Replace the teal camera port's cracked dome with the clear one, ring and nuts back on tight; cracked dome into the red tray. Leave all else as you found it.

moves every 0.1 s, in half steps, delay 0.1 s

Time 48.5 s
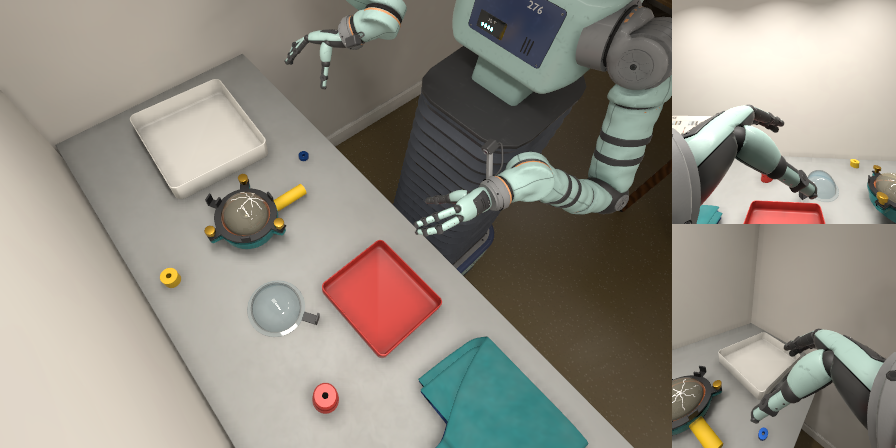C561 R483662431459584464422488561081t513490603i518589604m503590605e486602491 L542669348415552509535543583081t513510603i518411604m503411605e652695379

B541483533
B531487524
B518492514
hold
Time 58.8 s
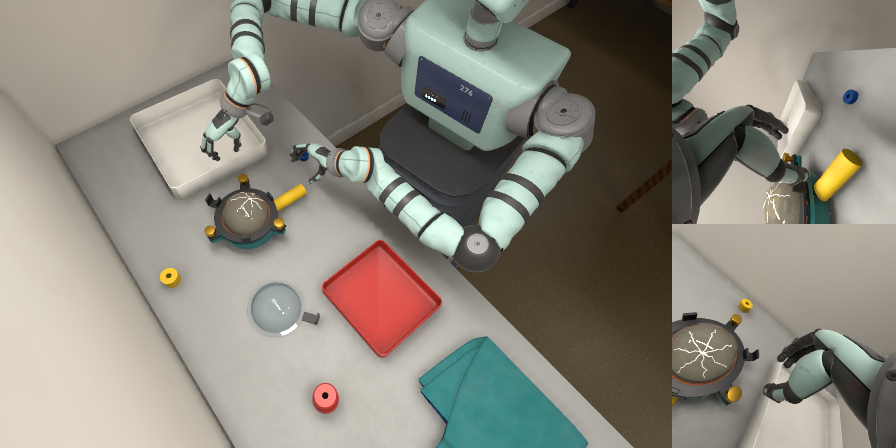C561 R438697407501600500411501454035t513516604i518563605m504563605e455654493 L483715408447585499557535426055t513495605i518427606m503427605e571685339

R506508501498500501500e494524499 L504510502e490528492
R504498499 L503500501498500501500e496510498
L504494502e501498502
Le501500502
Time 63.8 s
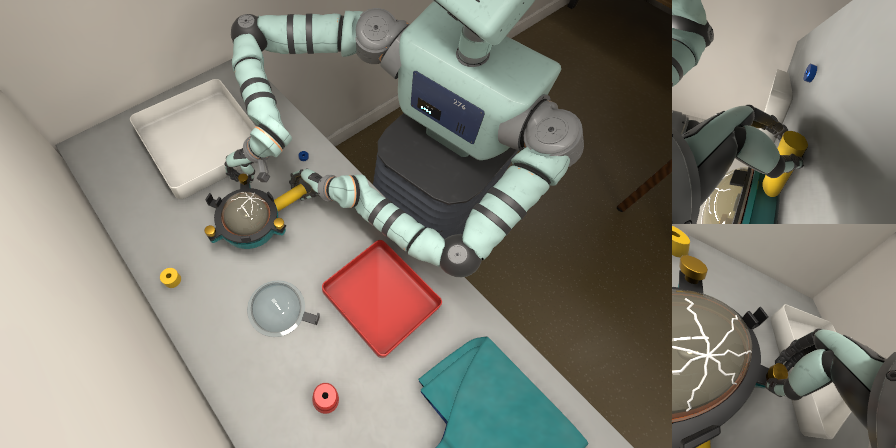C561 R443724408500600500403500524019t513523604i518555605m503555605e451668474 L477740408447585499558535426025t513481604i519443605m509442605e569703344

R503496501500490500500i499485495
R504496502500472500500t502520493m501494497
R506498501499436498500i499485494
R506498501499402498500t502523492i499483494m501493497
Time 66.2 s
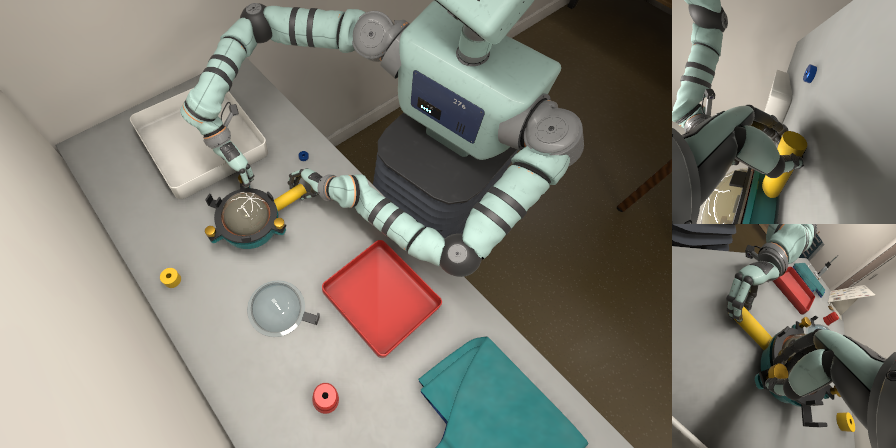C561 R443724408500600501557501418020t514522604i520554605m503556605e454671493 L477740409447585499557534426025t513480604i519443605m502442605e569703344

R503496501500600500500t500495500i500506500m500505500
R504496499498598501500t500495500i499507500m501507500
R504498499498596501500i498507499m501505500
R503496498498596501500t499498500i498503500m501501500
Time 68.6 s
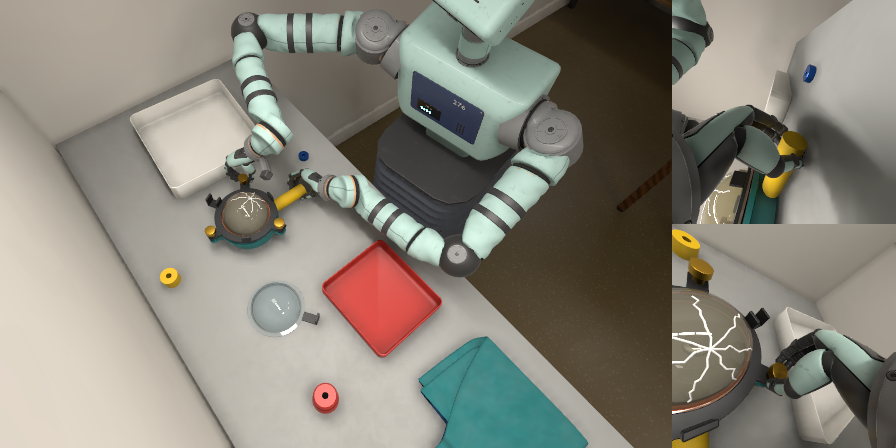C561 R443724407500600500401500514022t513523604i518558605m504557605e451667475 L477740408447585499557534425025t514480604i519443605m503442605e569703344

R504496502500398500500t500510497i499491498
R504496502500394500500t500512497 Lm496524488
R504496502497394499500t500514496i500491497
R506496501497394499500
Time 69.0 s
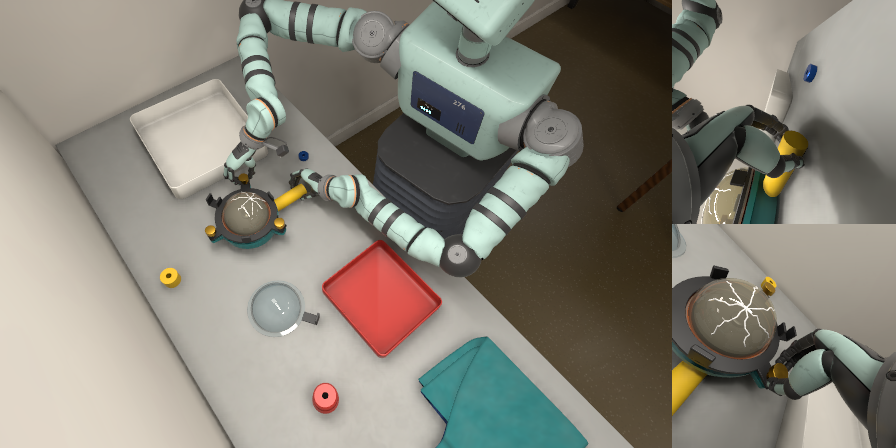C561 R443724408500600501418501443019t513524604i517555605m503555605e454667492 L477740408447585499558534426025t514481604i519443605m505442605e569703344

R504496502499396498500m501494498 Lm501522490
R504496502499400498500
R501496502497402499500 Lm504520491
R503496501497402499500
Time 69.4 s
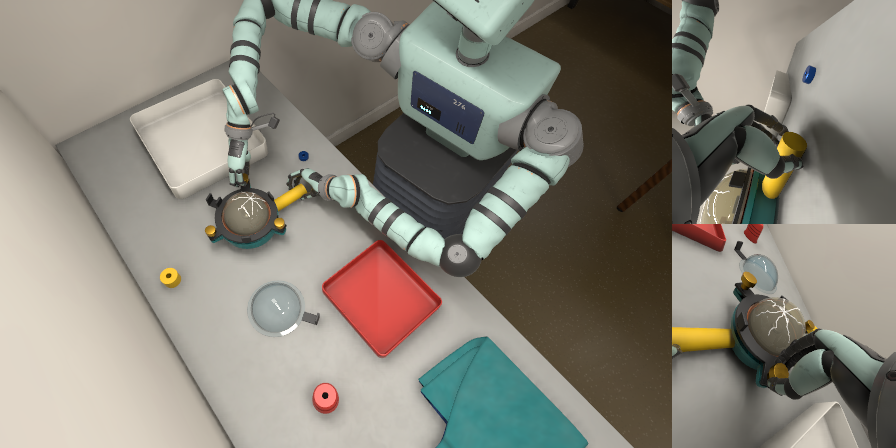C561 R443724408500600502481502402019t513525604i518555605m504556605e457662501 L478740409447585499557534425025t513481604i518443605m498443605e569703344

R503496501497400499500
R503496501499396498500
R503496501499394498500
R503496498499398498500
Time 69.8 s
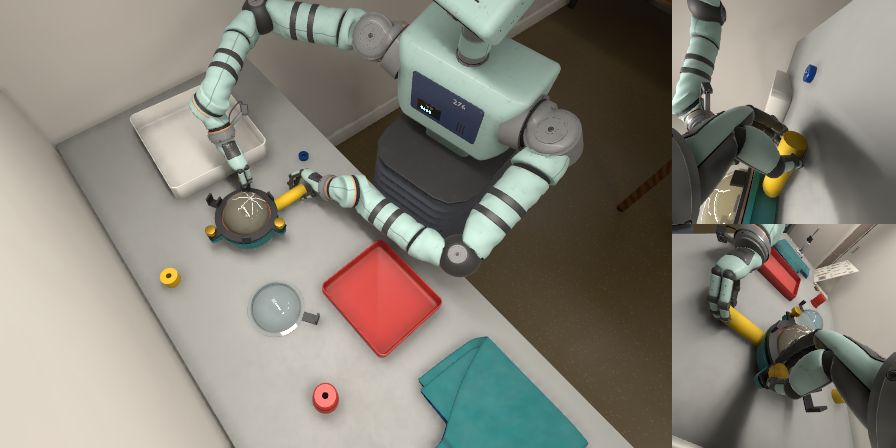C561 R443724408500600500555500416019t513524604i518555605m504555605e455669495 L477740408447585499557534426025t514481604i519443605m502442605e569703344

R503494498500432500500 Lm502521490
R504494499503472501500
R506496501503494501500
hold
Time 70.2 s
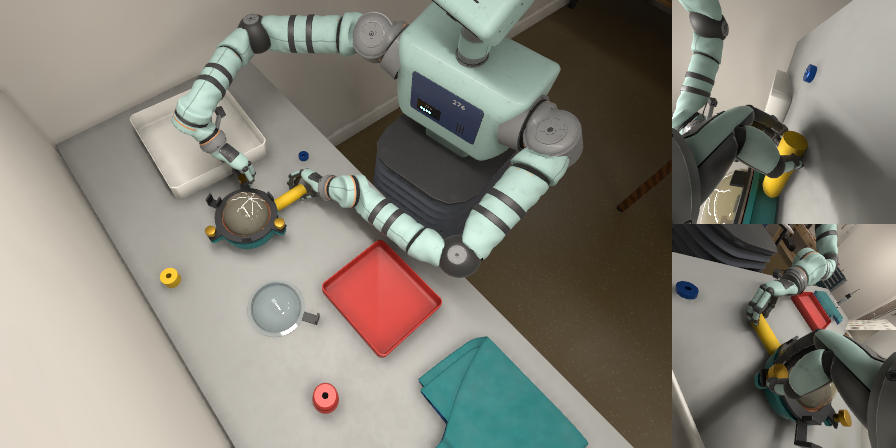C561 R443724408500600500584500445019t514524604i518555605m504555605e453675484 L477740408447585499557534426025t514481604i519443605m502442605e569703344

Rt500513496i499493498m500495498
R503496501500502500500t500505498i500497499m500498499
R503496501500508500500t500499500i500501500m500501500
R504496502500540500500t500499500i500501500e504486527
R504496502500580500500t500498500i500502500m500502500
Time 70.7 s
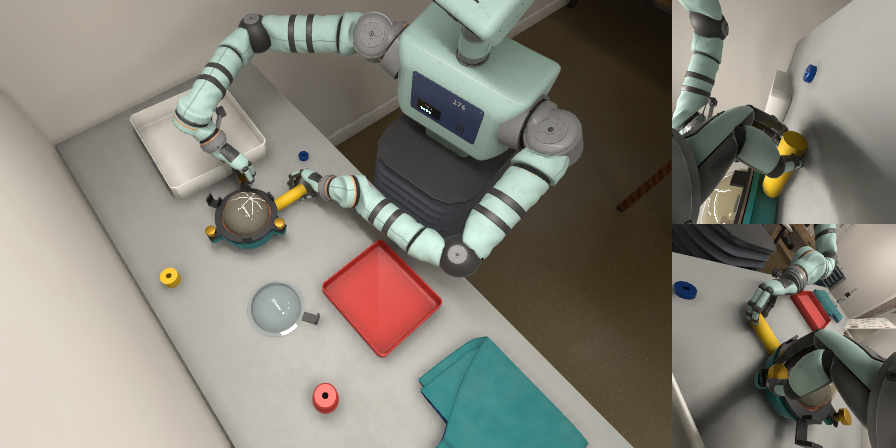C561 R443724408500600500582500443020t513523604i518555605m503556605e453675485 L477740408447585499557534426025t514481604i519443605m502442605e569703344

R503496501501600502500t500498500i500502500m500502500
R503496501500604500500t500496500i500505500m500505500
R503496501498600501500i500506500m500505499
R504496499498596501500t500497500i500504500
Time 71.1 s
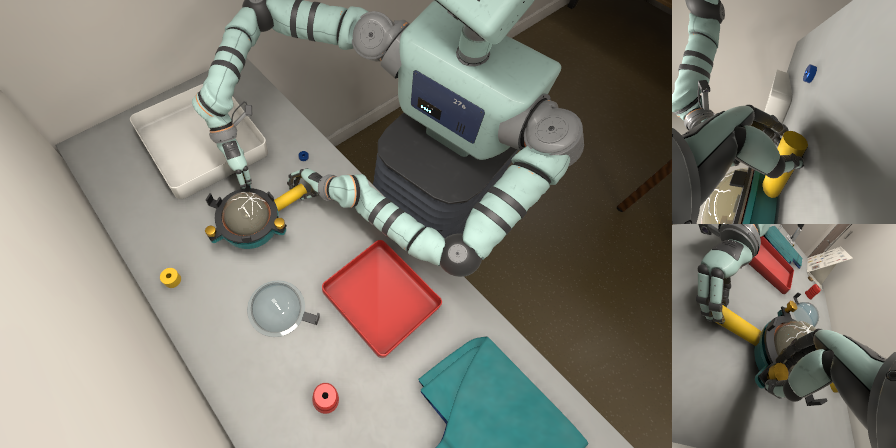C561 R443724408500600501528501404026t513520604i518558605m504559605e456666498 L477740408447585499557534426025t514481604i519443605m502442605e569703344

R506496498500594500500i500501500m500502500
R503496498500596500500 Lt507448463m502522490
R502496496498600501500
R501494497497604502500m500499500
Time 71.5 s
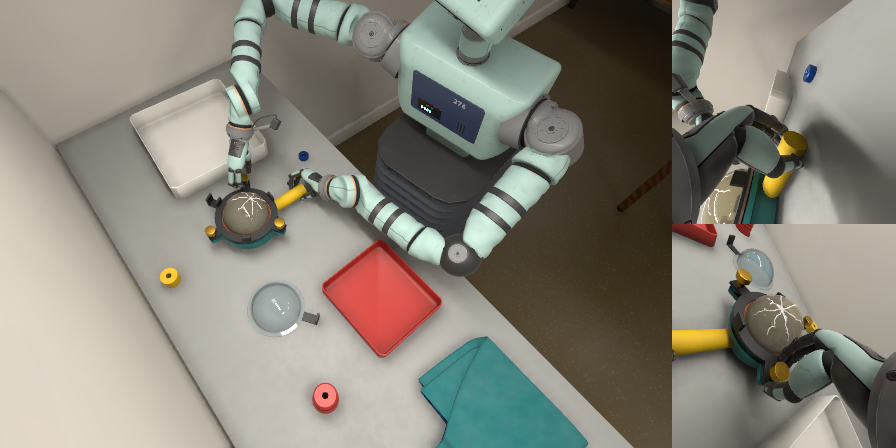C561 R443724408501600502458502409032t513517604i518562605m504563605e457661500 L477740408447585499557534426025t514481604i519443605m501443605e569703344

R501494497498604504500
R501494497501604504500
R501496497502604503500e480518407
R501496497502604503500
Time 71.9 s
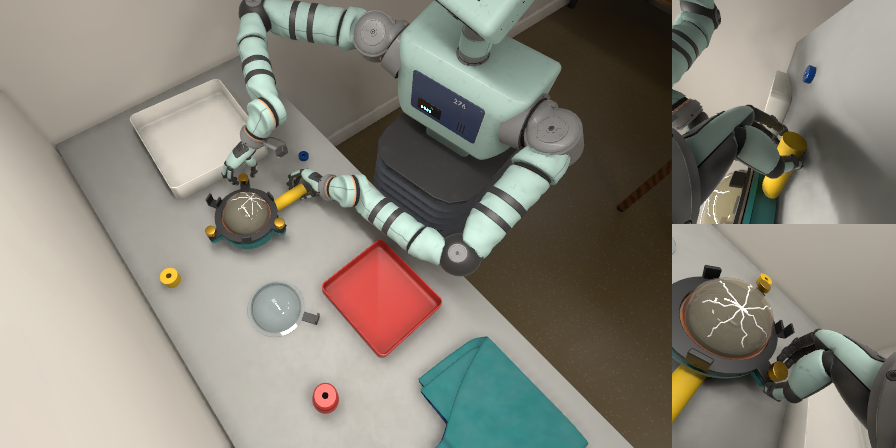C561 R443724408502600500406501466032t513517604i518562605m504562605e453667490 L477740409447585499557534425025t513481604i519443605m499443605e569703344

R501494497502580503500
R502492499502538503500 Lt507448463
Li498538477m505523489
hold
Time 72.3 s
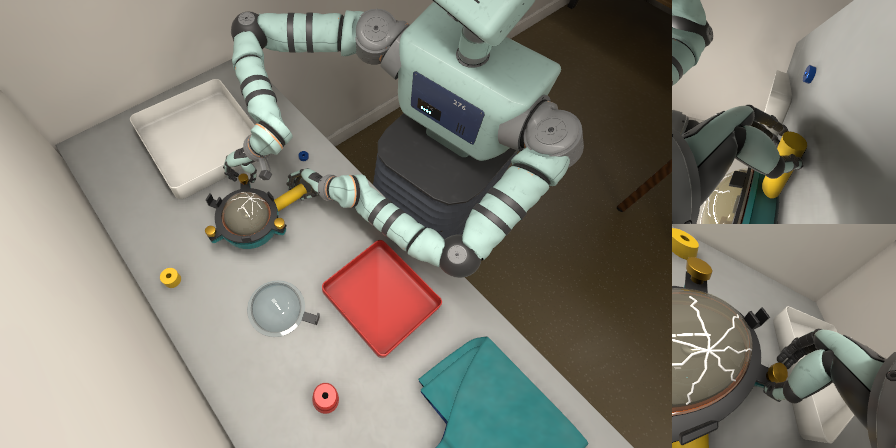C561 R443724408501600500402501521032t513517604i518562605m504562605e451667475 L478740409447585499557534425025t512481604i519443605m499443605e569703344

hold
Rt500504500i499496500m500495500 Lm497521491
hold
Rt500504500m500495500
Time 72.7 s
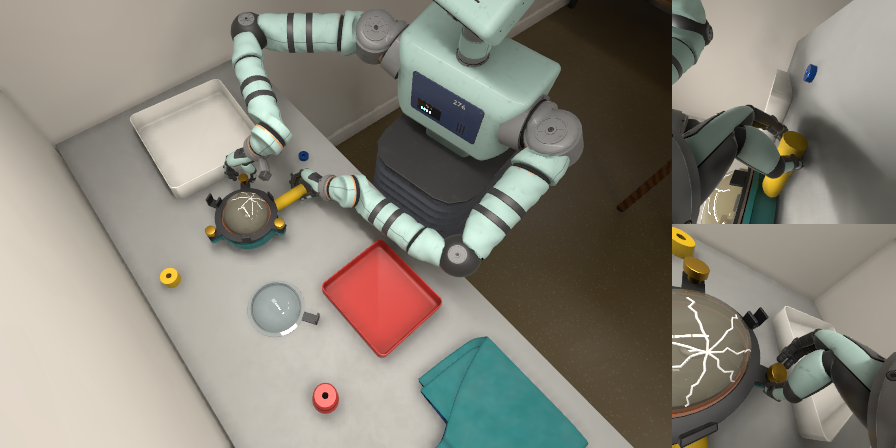C561 R443724408500600500402500521031t513518604i518561605m504561605e451667475 L477740408447585499558535426025t513481604i518443605m508442605e569703344

R502498499t499503500i500497500m500495500
R502498499t499503500i500496500m500495500 Lm501522489
Rt500503500m500495500
Rt500501500i501500500m500499500
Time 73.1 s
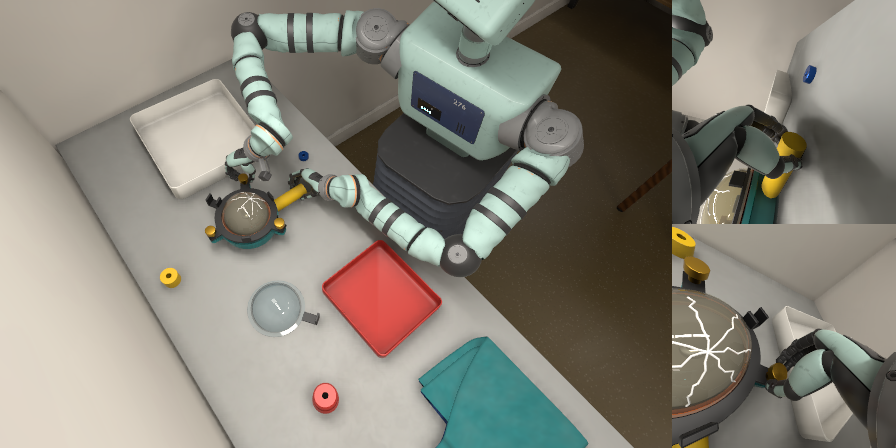C561 R443724408500600500402500521023t513521604i517557605m504556605e451667475 L478740409447585499558535426025t511481604i518443605m503442605e569703344

Rt501508498i500497499m500498498 Lt508448463m496521491
Rt501514496i500493498m500496498
Rt502516495i499491497m500495497
Rt501515496i499490498m500493498 Lm500522490
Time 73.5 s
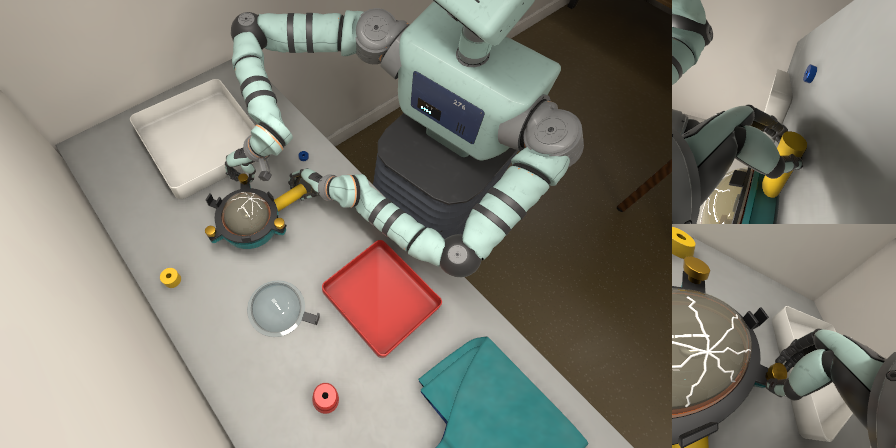C561 R443724408500600500402500521020t513523604i518556605m503555605e451667475 L478740409447585499558535426025t512481604i518443605m504442605e569703344

Rt501509498i499494499m500495499
hold
Lm506523489
Rt501511497i500493498
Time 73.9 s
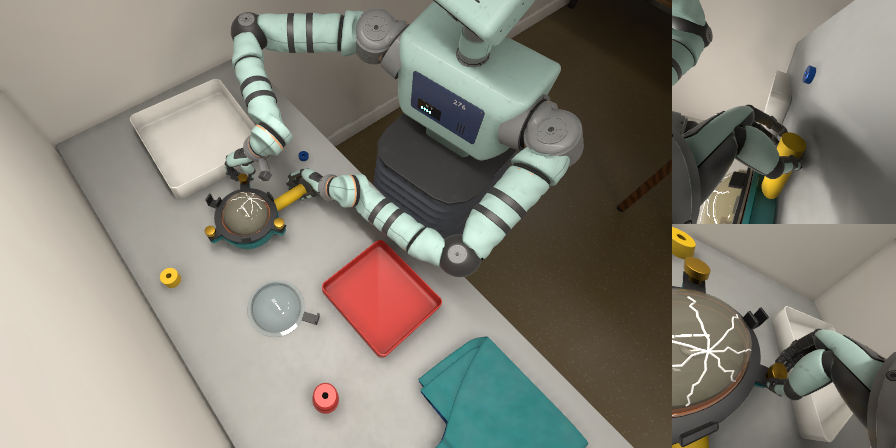C561 R443724408500600500402500521020t513523604i517556605m503554605e451667475 L478740409447585499557534425025t511481604i517443605m498443605e569703344

Rt500510497
R503496501500478500500i500494498 Lm499521490
R504496499500436500500
R506496501499406498500t501511497
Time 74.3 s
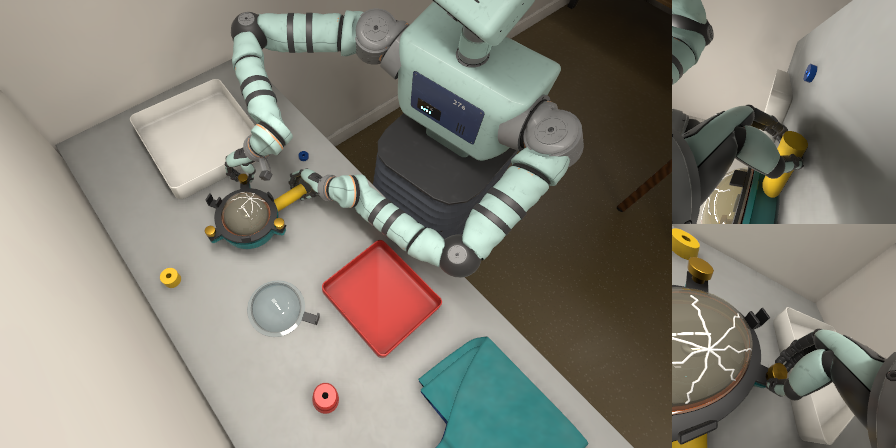C561 R443724408500600501401500514019t513523604i518555605m503554605e451667477 L477740408447585499558535426025t513481604i518443605m506442605e569703344

R506496501497396499500m501495498
R506496501498394501500t500512497i499492498
R506496501500394500500t500513496i499491497m501494497
R506498501499396498500t500514496i500490497m501493497
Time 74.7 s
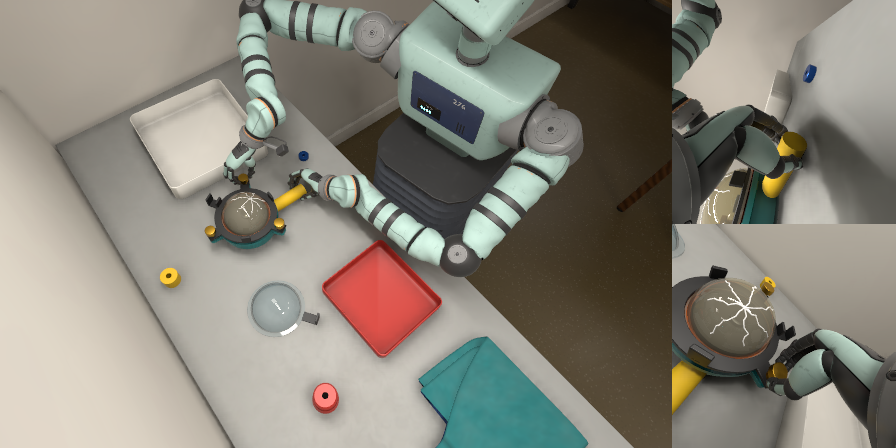C561 R443724408500600501417501444019t513524604i518556605m503555605e454666494 L477740408447585499558534426025t512481604i518443605m503442605e569703344

R506498501498400497500i500490497
R504496502499404498500
R501496502497406499500
R503496501497406499500
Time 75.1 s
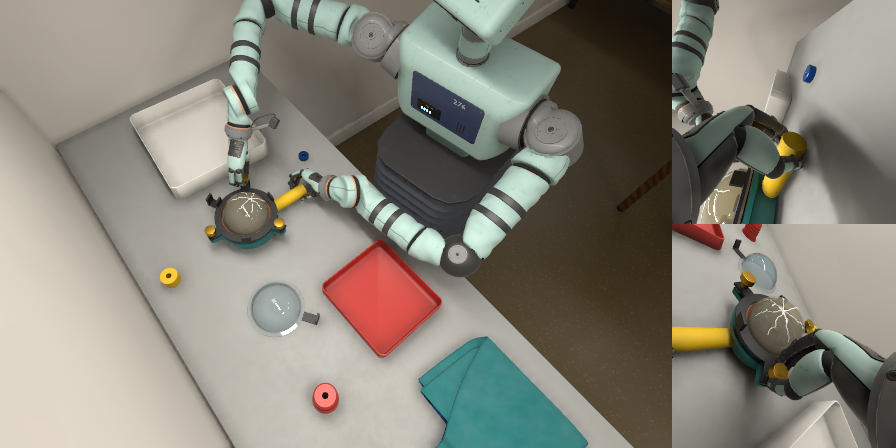C561 R443724408500600502480502402019t512524604i518556605m504555605e457662501 L478740408447585499557534426025t512481604i518443605m503442605e569703344

R503496501499400498500
R503496501499396498500
R503496501499396498500
R504496499500404500500
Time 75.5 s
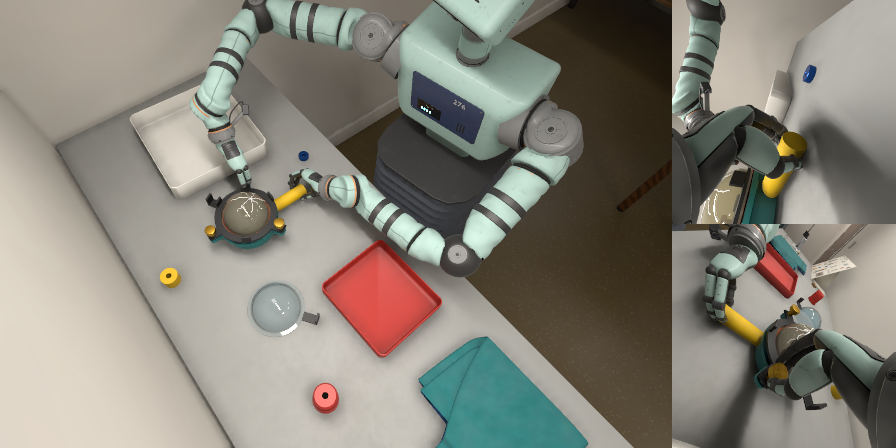C561 R443724408500600500552500414019t512524604i518555605m504555605e455670494 L478740408447585499557534426025t512481604i518443605m503442605e569703344

R504496499500442500500
hold
R506496501501498502500
hold
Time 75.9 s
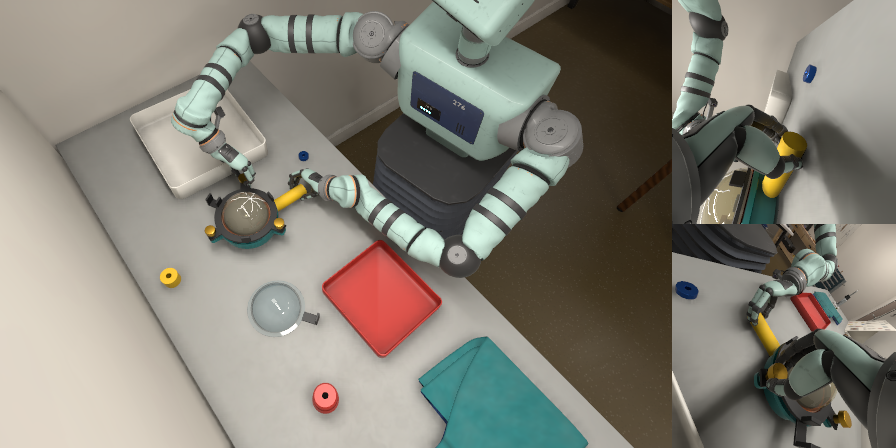C561 R443724408501600499584499446019t513523604i518555605m504554605e452675484 L477740408447585499557534426025t512481604i518443605m503442605e569703344

Rt501511498i500494499m500496499
R504496502501504502500t500503500i500499500m500499500
R504496502501518502500t500499500i500501500m500501500e500492507
R504496502503554501500i500502500m500502500
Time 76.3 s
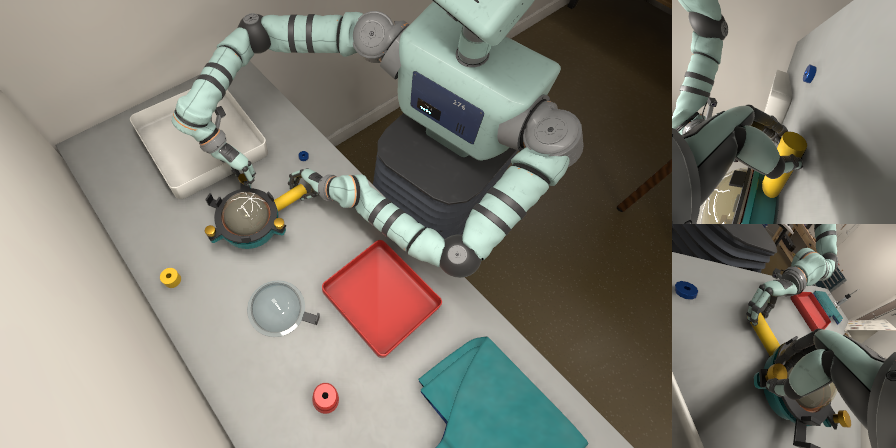C561 R443724408500600500583500444020t512522605i518555605m504554605e452674484 L477740408447585499557534426025t512481604i518443605m503442605e569703344

R504496502500588500500t500499500i500502500m500502500
R503498501498600501500t500498500i500503500m500502500
R503496501500602500500t500496500i500503500m500504500
R502496499500600500500m500504499
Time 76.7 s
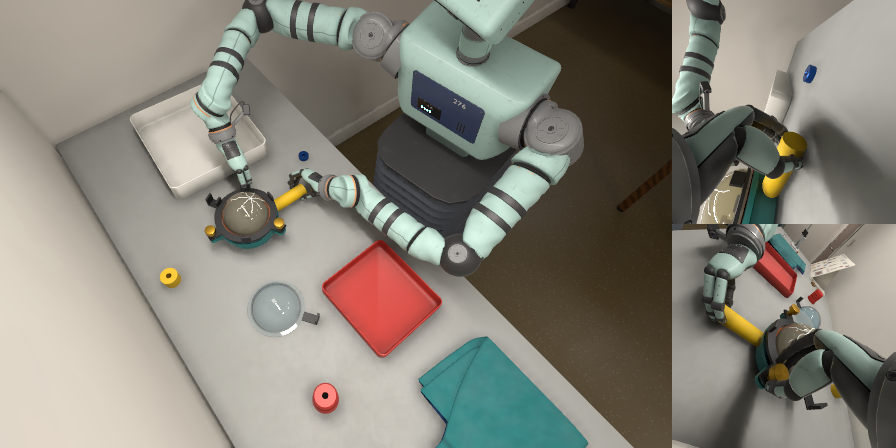C561 R443724408500600501533501406025t512520605i518558605m504558606e455668496 L477740409447585499557534426025t512481604i518443605m503442605e569703344

R504496499498596501500i500501500
R506496498498594501500i500501500m500502500
R505494497498594501500i500501500
R502494496499598503500t501500500i500501500
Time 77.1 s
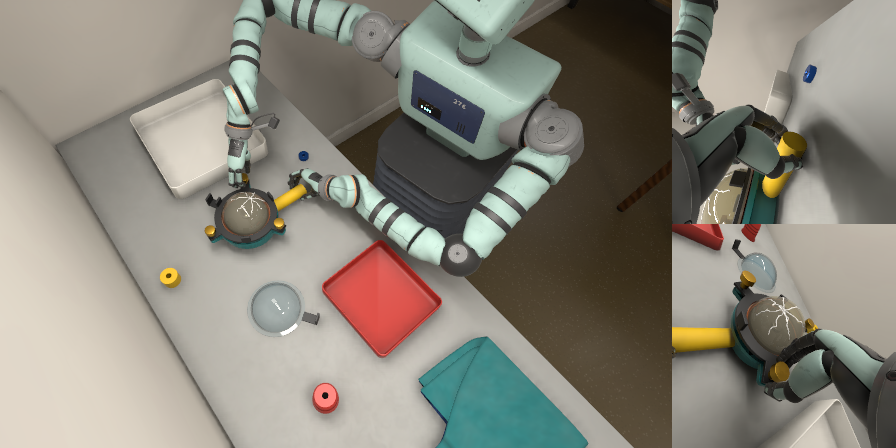C561 R443724408501600502462502408031t512517604i518560605m504561605e457661501 L477740408447585499557534426025t512481604i518443605m503442605e569703344

R501494497498602504500i500501500
R501494497498604504500e480528439
R502494496499606503500i500501500
R502494496499606503500
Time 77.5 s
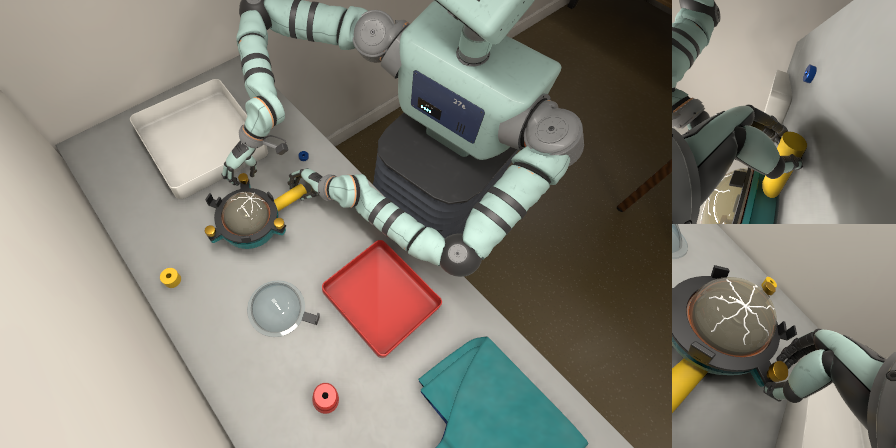C561 R443724408502600500408502460032t513517604i518561605m504562605e454666493 L477740408447585499557534426025t512481604i518443605m503442605e569703344

R501494497501602504500
R502492499501572504500
R502492499502530503500
hold
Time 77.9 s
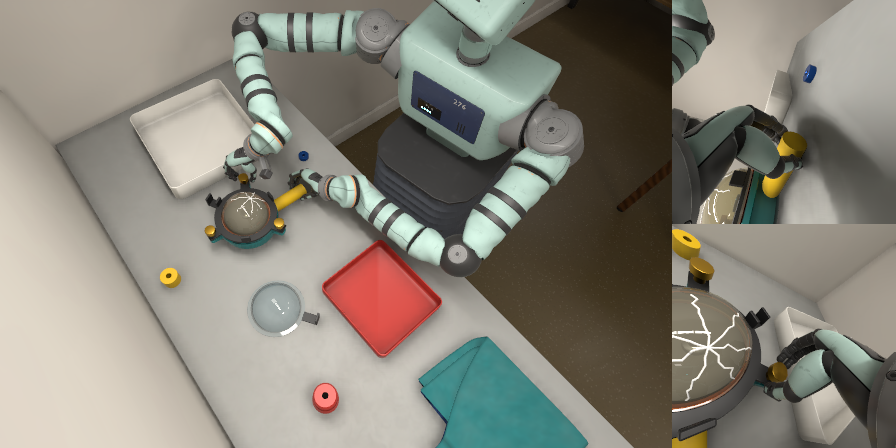C561 R443724408501600500402501520032t513517604i518561605m504562605e451668476 L477740408447585499557535426025t512481604i518443605m503442605e569703344

hold
R502496499t500501500m500499500
R502496496t500505500i500496500m500495500
hold
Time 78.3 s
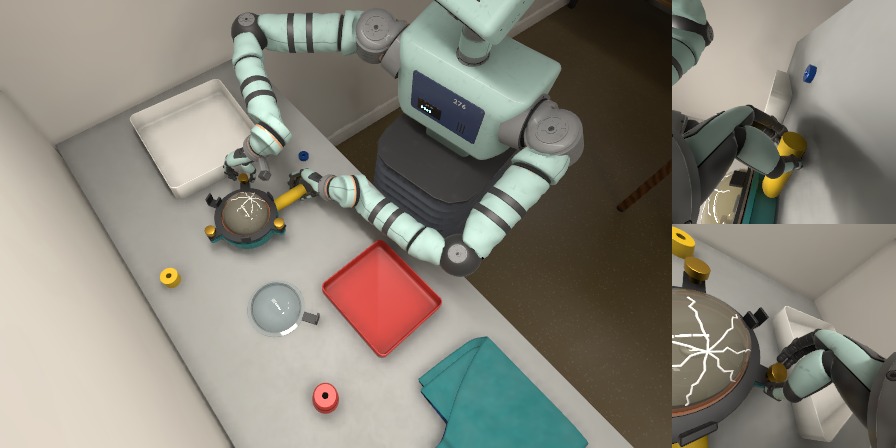C561 R443724408500600500402500521031t513518604i518561605m504561605e451667475 L477740409447585499557534426025t512481604i518443605m503442605e569703344

Rt500505500i500496500m500495500
Rt500504500i500496500m500495500
Rt500504500i500496500m500495500
Rt500499500m500500499
R503498501500494500500t500503499i500499500m500498499
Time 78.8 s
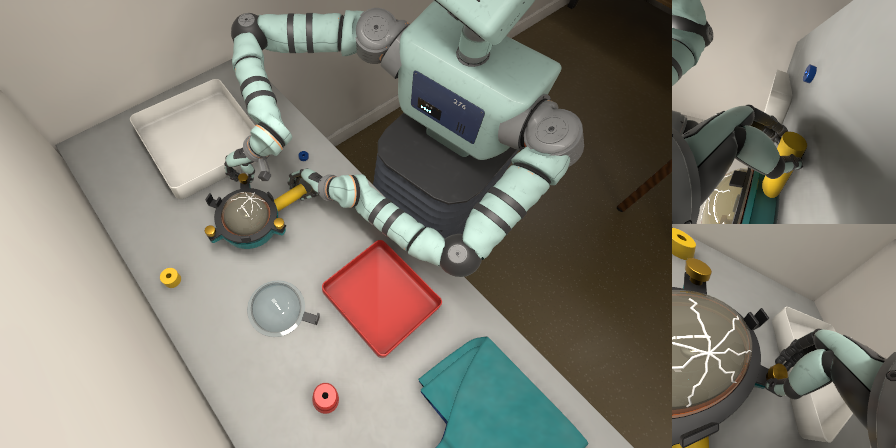C561 R443723407500600500402500521021t513522605i518556605m504556606e451667475 L477740408447585499557534426025t512481604i518443605m503442605e569703344

R503498501500458500500t500510497i499496498m500496498
R504498499500418500500t501516495i499492497m500494498e507506573
R504496502497398499500t501517495i499491497m500494498
R504496502497394499500t500515496
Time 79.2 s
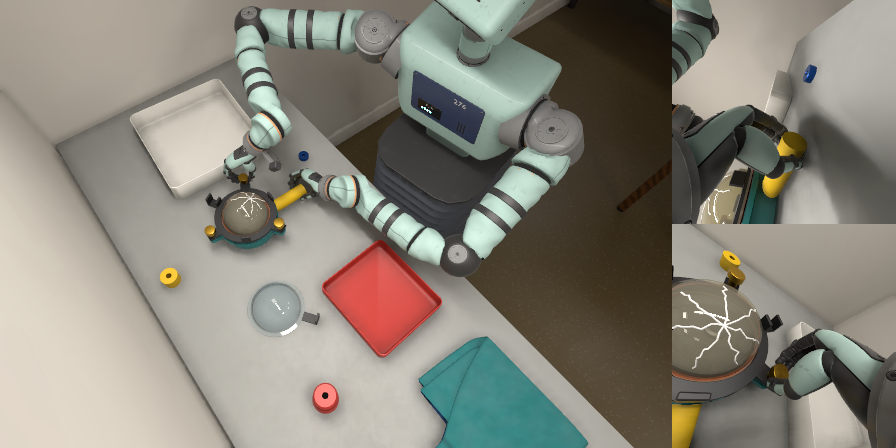C561 R443724407501600501402501480019t514524604i518555604m503555605e452668483 L477740408447585499557534426025t512481604i518443605m503442605e569703345

R504496502498394501500m501494498
R504496502500394500500
R504496502499398498500
R503496501497402499500
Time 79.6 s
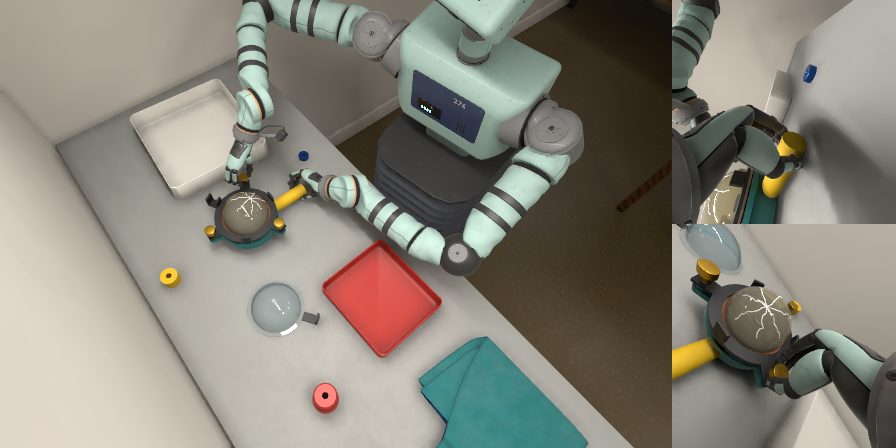C561 R443724408501600502446502416018t514524604i517555605m503556605e456664498 L477740408447585499557534426025t512481604i518443605m503442605e569703344

R501496502497406499500
R501496502497406499500
R500496500497402499500
R500496500499398498500
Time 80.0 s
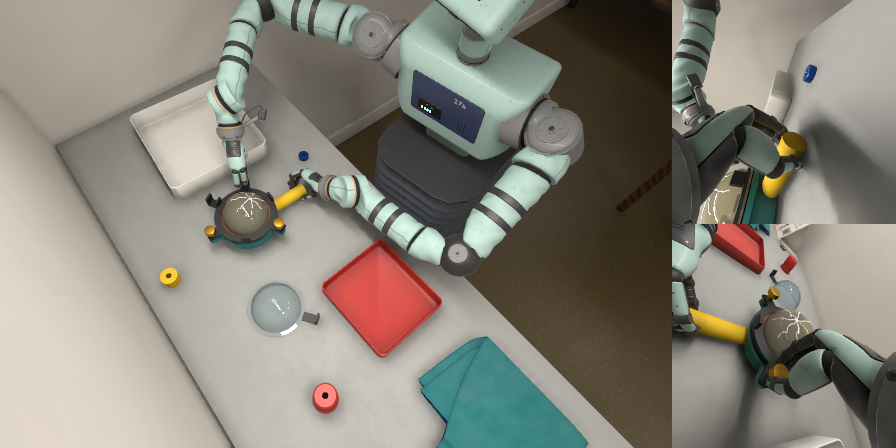C561 R443724408499600501515501401019t514524604i518555605m504555605e457663500 L477740408447585499557535426025t512481604i518443605m503442605e569703344

R502496499499396498500
R502496499500396500500t498514495
R503496498500422500500
R504496499502466499500
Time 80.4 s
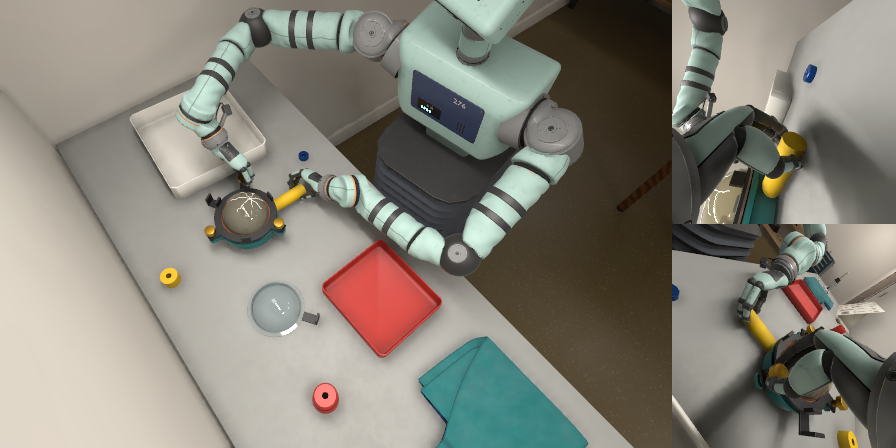C561 R443724408500600499579500439019t515524604i518555605m504555605e453673488 L477740408447585499557534426025t512481604i518443605m503442605e569703344

R504494499
hold
Rt498514496i500493498
Rt499507498i500497499m500497499
R503496501500504500500t501500500i500501500m500501500
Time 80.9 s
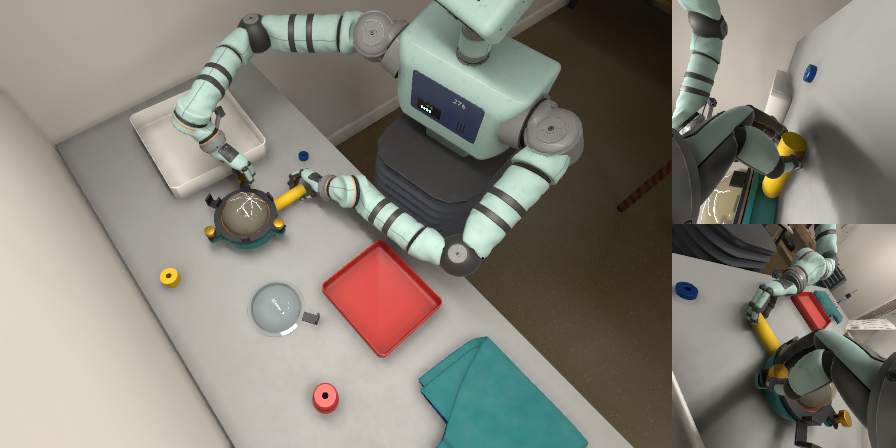C561 R443723408500600500583500445019t514524604i518554605m504555605e452674484 L477740408447585499557535426025t512481604i518443605m503442605e569703344

R504496499500532500500t500499500e502488520
R504496499501572502500t500498500i500502500m500502500
R504496502501596502500t500499500i500502500m500502500
R504496502498604501500t500498500i500503500m500504500
